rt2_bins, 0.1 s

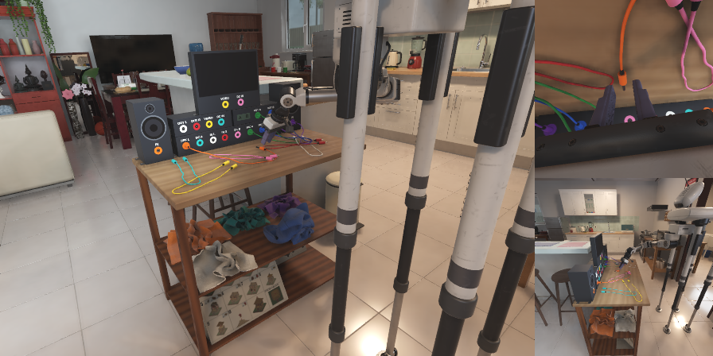R 742 -34 848, 51 14 -85, -27 96 0, 26. Base. Camera -313 671 1209, 77 -51 -39, -57 -82 -5

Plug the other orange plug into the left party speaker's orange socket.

0 130 128 126 128 128 125 213 128 128 128
